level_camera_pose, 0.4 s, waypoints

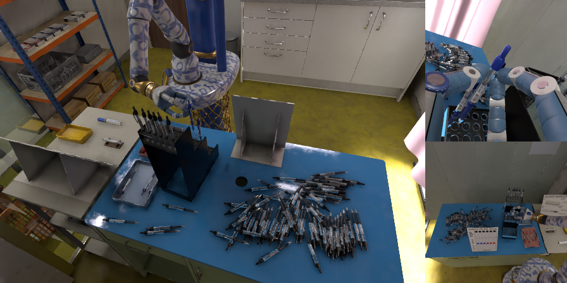R -126 527 635, 76 4 -65, -65 0 -76, 7, tips 0 -18 147, 7 6 147, -6 5 147. Base. Camera 858, -5 73 68, 100 7 0
R469632409576504435435500424007t500500500i500500500m500500500 B500500500

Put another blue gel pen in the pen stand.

R470634408576505435435500424000t500506498i493494496m507494496
